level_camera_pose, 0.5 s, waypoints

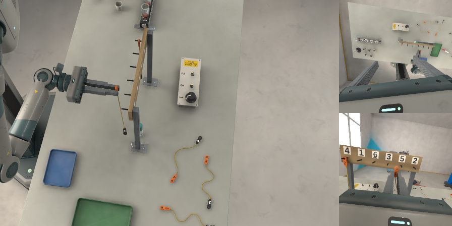R -129 1341 704, 99 0 -14, -14 0 -99, 11. L -77 888 975, 0 100 0, 14 0 -99, 128. Base. Camera 1652, 5 91 42, 100 -5 0
R468835426599500486486500401011 L481722494500600500514500401128 B500500500

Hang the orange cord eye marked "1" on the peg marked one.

R472835456599500487487500401000
